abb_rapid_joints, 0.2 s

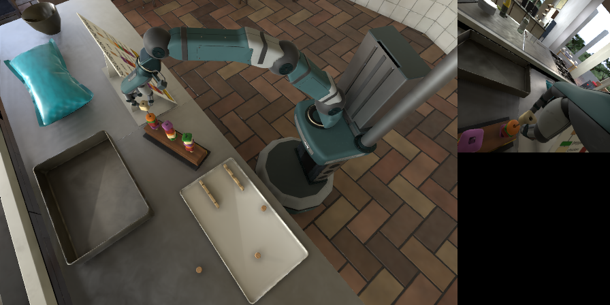R joints 6 39 42 62 0, 759 -62 206, 0 0 -100, 99 -11 0, 15, tips 15 25 124, 15 65 125, 7 44 63. Torso joints 504. Camera 583 477 810, -9 -43 -90, -97 23 -1
MoveAbsJ [6.3,39.4,42.3,61.6,0.0], vmax, fine, tool0;
g_MoveTo 14.7;
Set_thumb [15.0,25.0,124.3];
Set_index [14.9,65.4,125.3];
Set_middle [6.8,44.0,62.9];
Set_torso [504.5];

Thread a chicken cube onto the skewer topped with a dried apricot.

MoveAbsJ [6.5,39.4,42.3,61.2,0.0], vmax, fine, tool0;
g_MoveTo 0.4;
Set_thumb [15.9,34.9,122.5];
Set_index [16.1,56.2,123.1];
Set_middle [6.8,44.0,62.8];
